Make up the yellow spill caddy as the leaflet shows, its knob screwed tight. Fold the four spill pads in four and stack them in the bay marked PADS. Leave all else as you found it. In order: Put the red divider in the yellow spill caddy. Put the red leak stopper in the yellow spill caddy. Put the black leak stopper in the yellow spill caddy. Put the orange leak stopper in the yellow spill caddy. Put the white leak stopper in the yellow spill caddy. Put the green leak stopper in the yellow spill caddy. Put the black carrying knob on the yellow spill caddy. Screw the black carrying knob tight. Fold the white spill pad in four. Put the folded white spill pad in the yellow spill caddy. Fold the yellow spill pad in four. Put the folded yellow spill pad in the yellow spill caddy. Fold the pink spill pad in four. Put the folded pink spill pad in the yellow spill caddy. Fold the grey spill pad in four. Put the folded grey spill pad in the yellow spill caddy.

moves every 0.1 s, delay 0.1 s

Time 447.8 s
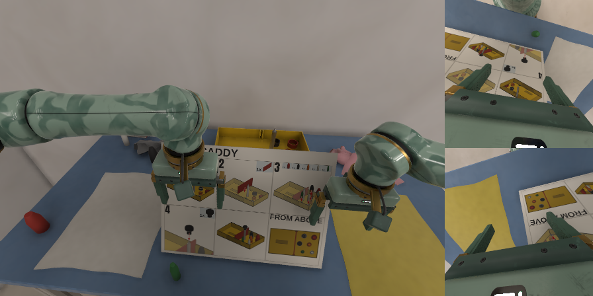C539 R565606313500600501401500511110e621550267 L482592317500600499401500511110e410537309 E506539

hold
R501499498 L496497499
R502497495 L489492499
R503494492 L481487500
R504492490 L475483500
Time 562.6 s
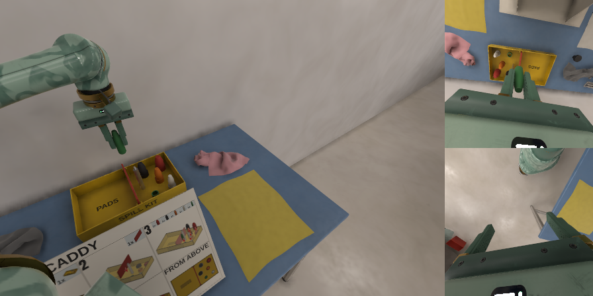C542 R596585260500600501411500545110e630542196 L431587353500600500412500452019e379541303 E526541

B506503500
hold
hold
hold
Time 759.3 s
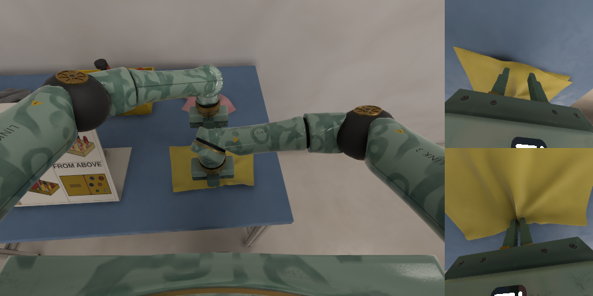C558 R491647314499600501600501506007e560571304 L489639347501598483600500506040e440557310 E500557

R501495492
R501496487499500500495
R501497485
R501499484
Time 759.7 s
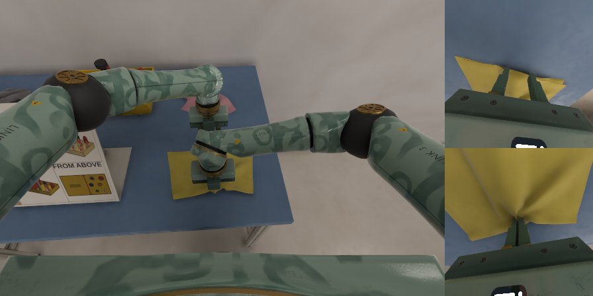C558 R491645310499600500600501506002e561570304 L489638347501598483600500506040e440557310 E500557

R501500484
R501500484
R501499486
R501499489
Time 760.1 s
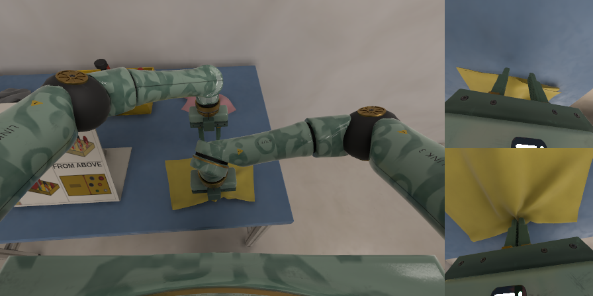C558 R492645303499600500600501506002e562571303 L489639347501598483600500506040e440557310 E500557

R501500494
hold
hold
R500500500501500500500 L499500496499501500500
R500499500502500500500 L499500492498501499500
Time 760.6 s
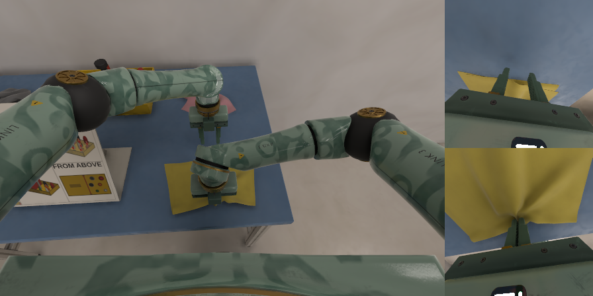C558 R492645301499600500600501506002e562571303 L489639347501598483600500506040e440557310 E500557

R500499499503500500500 L498500488497500499500
R500499499504500500500 L497500485496500500500
R500500500504501500500 L497501483495500500500
R500500500504501500500e496495503 L498502482495500499500
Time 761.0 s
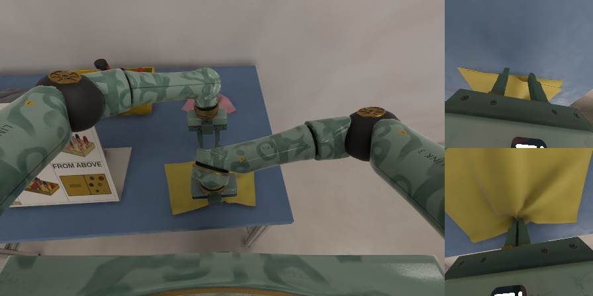C558 R492645301499600504600500506002e562571303 L488639342501598478600500505040e437557310 E500557

R500500499505500500500e495492504 L498505482496500499500
R500499499505500500500e496493504 L497507484
R500499499504500500500e496493503 L498509486499500500500
R500499500503500500500e495493503 L499509488
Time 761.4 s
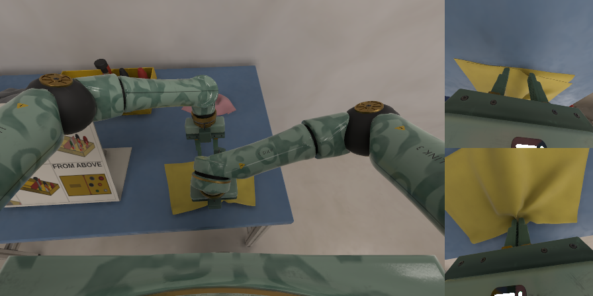C558 R492645301499599511600500505002e561569304 L487641335502596473600499505040e433559309 E500557

R500499500503500500500e496493503 L499508491
R500500500502500500500e496495503 L499506493
R500500500501500500500e498497501 L500503496
hold
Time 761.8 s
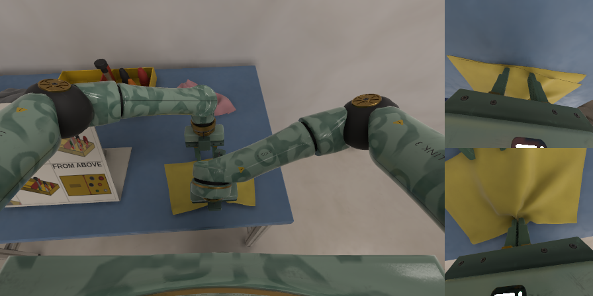C558 R492645301499599516600500505002e559566306 L487644331502596473600499505040e431560309 E500557

hold
hold
hold
R500499499 L500501498
L500502496
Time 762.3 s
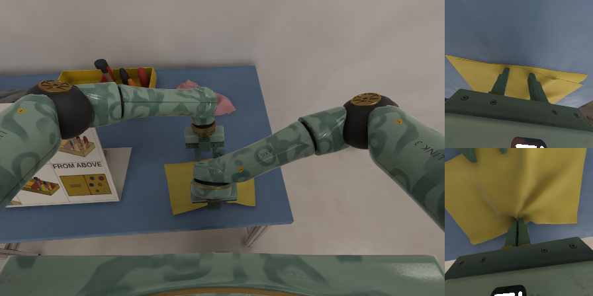C558 R492645301500599516600500505002e559566306 L487645331502596473600499505040e431561309 E500557

hold
L500500498
R500500500
hold
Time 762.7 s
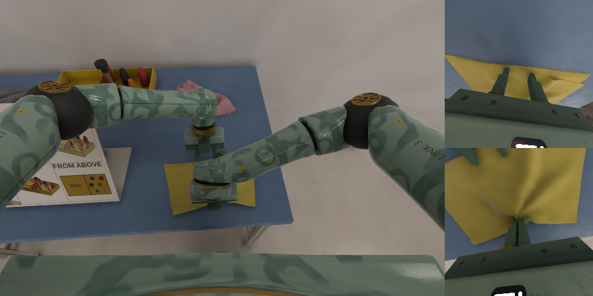C558 R492645301499599516600500505002e559566306 L487646330502596473600499505040e431561309 E500557

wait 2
L500501500
hold
L500501499
L498501497
L496501495
